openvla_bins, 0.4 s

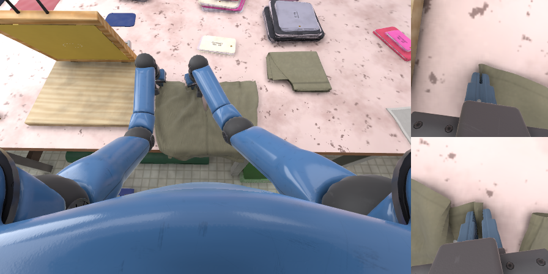R -60 -267 881, -14 6 99, 93 -34 15, 13. L -237 -283 888, 0 3 100, 100 1 0, 2. Base. Head 0 66. Camera 714, 0 -41 -91

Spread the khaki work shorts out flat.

128 128 128 128 128 128 18 128 128 128 128 128 128 7 128 128 128 128 128
